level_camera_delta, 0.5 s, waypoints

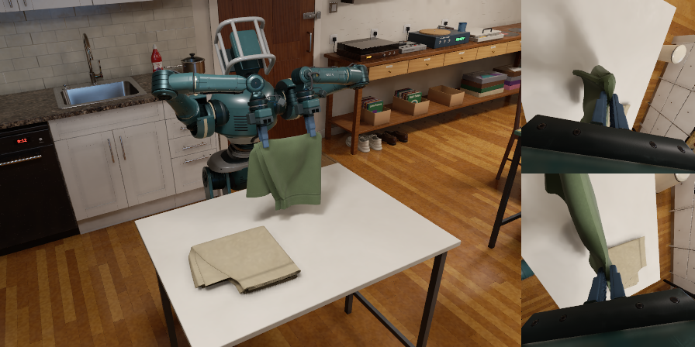R -5 599 1332, 14 94 -31, 39 -34 -86, 8. L 167 600 1418, 16 94 -31, 38 -35 -86, 7. Base. Camera 1722, -1 47 88, 100 3 0

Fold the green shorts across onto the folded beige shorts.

R500499500500500500498 L500500500500500500498 B502416499
